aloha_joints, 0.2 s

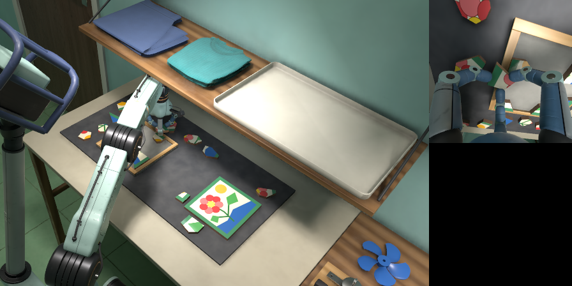R joints -29 41 41 -7 86 -136, 590 296 46, 0 -1 -100, -96 27 0, 32, tips 0 -25 132, 21 12 133, -20 11 133. Torso joints 13. Base. Camera -269 -631 1178, 58 44 -69, 66 -75 7
[-0.506, 0.722, 0.709, -0.122, 1.500, -2.366, 0.23, 0.000, -0.025, 0.132, 0.021, 0.012, 0.133, -0.020, 0.011, 0.133, 0.013, 0.000, 0.000, 0.000]

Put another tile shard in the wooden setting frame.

[-0.573, 0.724, 0.721, -0.127, 1.494, -2.377, 0.12, 0.000, -0.019, 0.129, 0.012, 0.007, 0.128, -0.011, 0.009, 0.128, 0.013, 0.000, 0.000, 0.000]
